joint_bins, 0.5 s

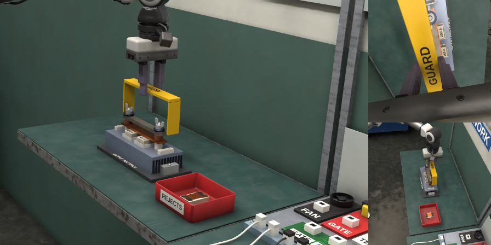R joints -43 107 92 91 73 89 38, 785 -32 954, 0 1 -100, -100 -8 0, 29. Torso joints 591. Camera 132 -1244 1310, 50 81 -30, 86 -51 5

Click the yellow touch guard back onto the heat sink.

124 122 135 142 136 118 120 0 128
